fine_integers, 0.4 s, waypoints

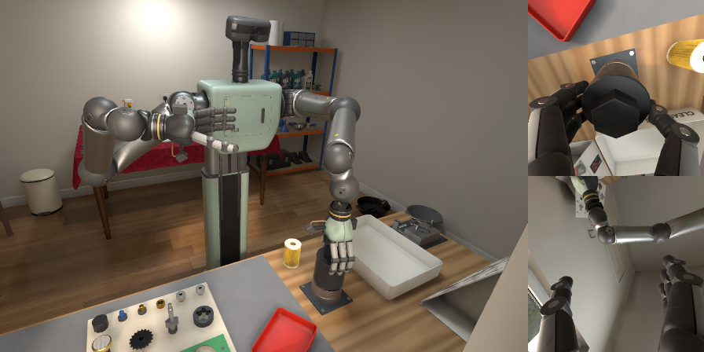R 505 -222 513, 33 94 -7, -92 34 20, 126, tips 0 -75 145, 23 74 147, 0 74 147, -23 74 147. L 647 42 144, 1 1 -100, -95 30 -1, 84, tips 0 51 145, 23 -46 146, 0 -50 146, -23 -43 146. Base. Camera 1136 -472 710, -80 44 -42, 46 88 5
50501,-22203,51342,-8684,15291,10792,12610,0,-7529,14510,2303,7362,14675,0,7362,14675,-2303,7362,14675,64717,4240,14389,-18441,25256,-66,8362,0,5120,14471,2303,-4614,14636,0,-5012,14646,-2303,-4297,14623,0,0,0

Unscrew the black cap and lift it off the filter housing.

50477,-22206,51347,-8690,15290,10786,12610,0,-7528,14510,2303,7360,14675,0,7360,14675,-2303,7360,14675,64568,3982,14728,-26519,16631,-110,6877,0,737,13513,2303,-2200,14355,0,-2496,14470,-2303,-1994,14265,5,-16,-2
